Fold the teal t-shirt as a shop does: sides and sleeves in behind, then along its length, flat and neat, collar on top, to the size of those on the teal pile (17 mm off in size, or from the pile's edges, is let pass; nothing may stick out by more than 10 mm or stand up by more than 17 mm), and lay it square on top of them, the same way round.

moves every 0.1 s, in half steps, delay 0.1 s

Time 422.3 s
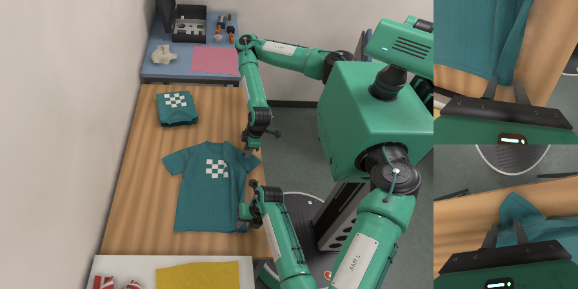C551 R542749442490599499502500400036e540678533 L532752357476597500597524502036e564685268

R500464502498514500500 L502466500498500498500
R500450504496522500500 L500454500498500496500
R496446504496528500500 L498448502500500494500
R490458504498532500500 L494458500500500494500
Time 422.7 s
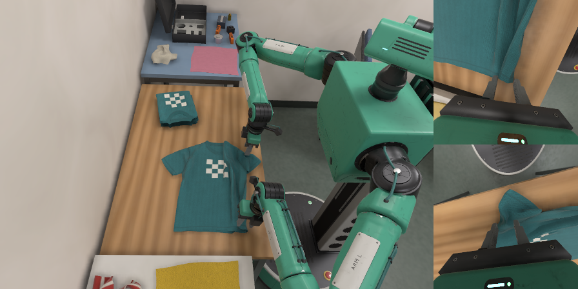C551 R541744442490599499495499400036e540675534 L532747357477597499597523502036e563682268

R484474507498534498500 L490474500500500494500
R478484507498534498500 L482486499500500496500
R470488509496534498500e506490508 L476488501500500496500
R464490509496534498500 L470490501500500494500
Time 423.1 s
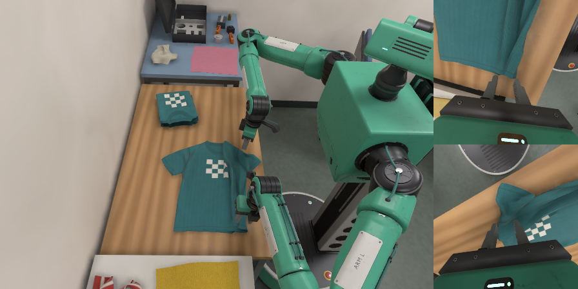C551 R539736443490600500472497404036e541673536 L530740357481598499598519502036e561679268

R458490511498534498500 L464490501500500494500
R452492512498534498500 L458492499500500494500
R450494512498534498500 L456494500500500496500
R448494512496534498500 L456494500500500496500
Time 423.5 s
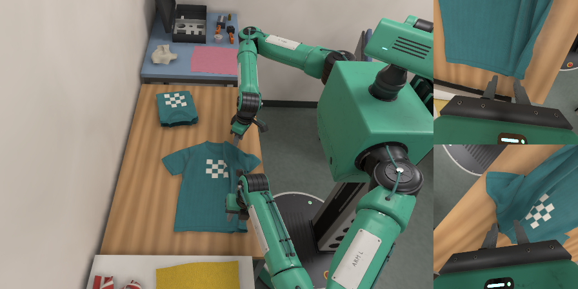C551 R531734445492600500449496414036e542671537 L523738357485599499599515502036e558678270

R448494512496534498500 L454494500500500496500
R448496512498534498500 L456494502500500494500
R450498512498534498500 L458498501500500494500e479492517
R454500510498534498500 L460500499500500496500
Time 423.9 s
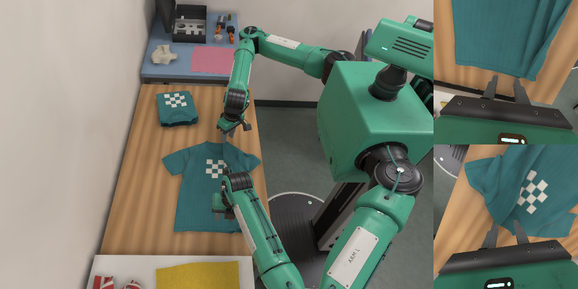C551 R518733448494600500428495431036e543671538 L512737357490599499599510502036e555677273

R456502510498534498500 L462500499500500496500
R456508510498534498500 L464504501500500496500
R456514510500534498500 L464510499500500496500
R458520509500534498500 L464516501500500496500
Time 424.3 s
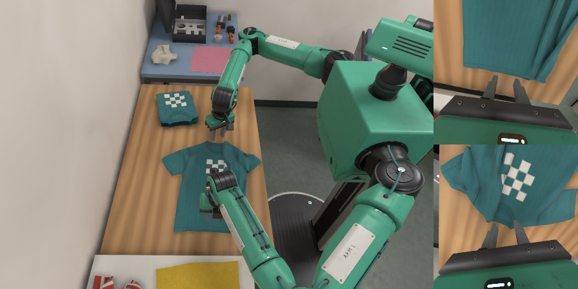C551 R508734450496600500413496451036e542672537 L504738357493600499600507502036e551676276

R458524509500534498500 L464518499500500496500
R458530509498534498500 L466522501500500496500
R458532507498532498500 L466524501500500496500
R460534507500532498500 L466526501500500496500
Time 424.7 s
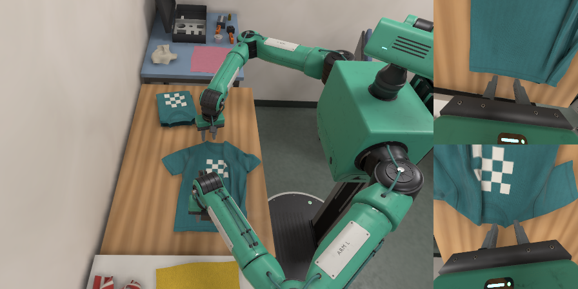C551 R499740451498600500403498474036e541675535 L496742357497600499600503502036e548678280

R464532507500528498500e489510484 L470524501
R472526505500522500500 L478520499500500498500
R482516505500516500500 L486514498
R492506502 L494506500
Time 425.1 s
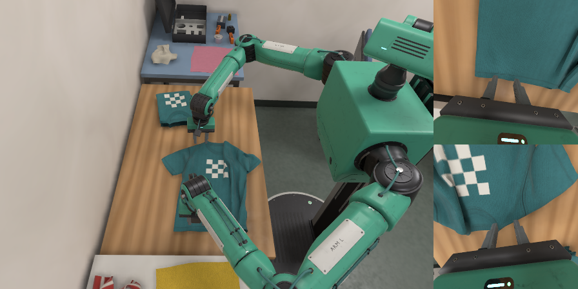C551 R492746453500600500400500493036e539677532 L490747357499600499600501502036e545681284

hold
hold
hold
hold
R502504500 L502502500
